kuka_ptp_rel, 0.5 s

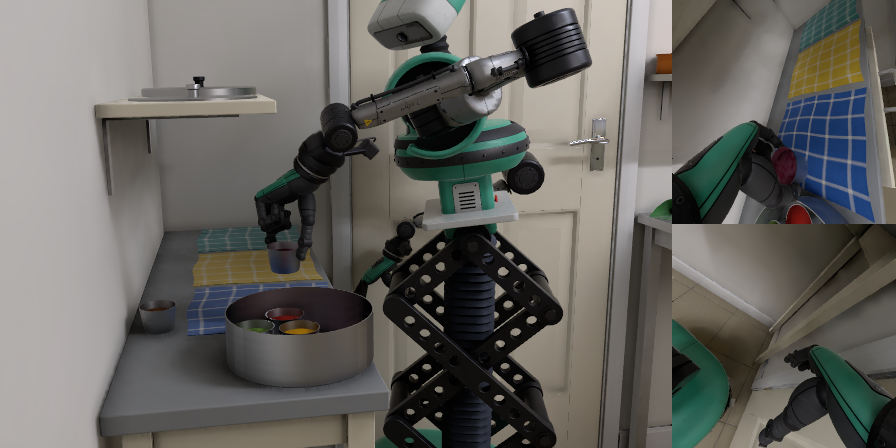R joints -47 12 5 122 17 -41 -11, 193 -256 604, -16 -4 -99, 97 17 -17, 96, tips 15 -12 123, 21 106 124, 4 106 125, -13 107 122, -28 104 102. L joints 71 137 -81 131 125 -39 -57, 277 462 942, 7 13 -99, -85 53 1, 33, tips 15 -14 124, 15 -79 126, 6 -45 63, -11 -42 56, -22 -42 51. Torso joints 236. Base. Camera 28 1522 1211, 15 -97 -21, -99 -15 -2

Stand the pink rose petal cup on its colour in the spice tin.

L: PTP_REL {A1 6.96, A2 6.65, A3 -5.98, A4 -6.49, A5 5.17, A6 -9.66, A7 -13.89}
L: GRIP(17.7)
